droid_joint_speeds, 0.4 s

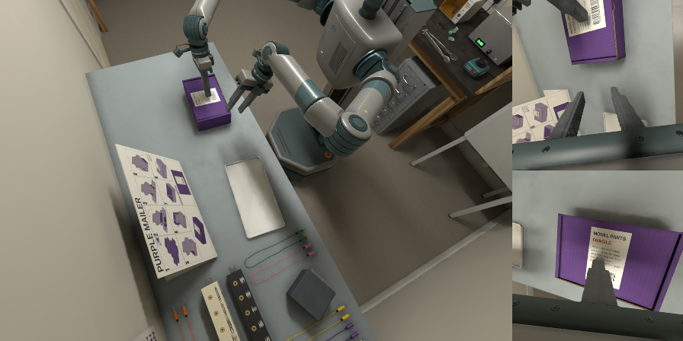R joints 102 22 -101 78 -66 70 51, 698 -23 101, 0 34 -94, 3 -94 -34, 0. L joints 110 36 -95 118 -103 85 -5, 633 139 179, 50 1 -87, -87 -2 -50, 50. Torso joints 591. Base. Camera 838 679 960, -23 -32 -92, -93 35 11

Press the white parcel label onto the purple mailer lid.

[-0.02, 0.03, -0.08, 0.13, -0.03, -0.12, 0.06, 1.00, 0.02, 0.00, -0.03, -0.01, 0.01, -0.03, 0.00, 0.61, -0.001, 0.000, 0.000, 0.000]
